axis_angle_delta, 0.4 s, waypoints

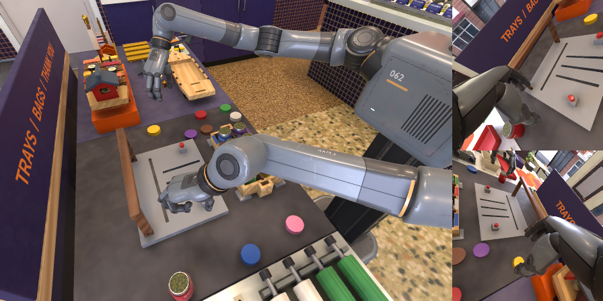R 654 -501 190, 0 1 -100, 72 70 1, 69, tips 17 4 124, 27 89 125, 6 89 124, -13 40 67. L 711 -55 148, 2 0 -100, -85 53 -2, 68, tips 16 -4 124, 27 -89 125, 6 -89 125, -13 -40 66. Base. Camera 751 222 620, -30 -62 -73, -91 42 1

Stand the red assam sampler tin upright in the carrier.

right position: 0.0 0.0 0.0; gripper: 6.9; thumb: 0.0 0.0 0.0; index: 0.0 0.0 0.0; middle: 0.0 0.0 0.0; ring: 0.0 0.0 0.0
left position: 7.5 12.0 -3.3; rotation: -0.06 0.16 0.99 6.2; thumb: 0.0 0.0 0.0; index: 0.0 0.0 0.0; middle: 0.0 0.0 0.0; ring: 0.0 0.0 0.0
base: 0.0 0.0 0.0
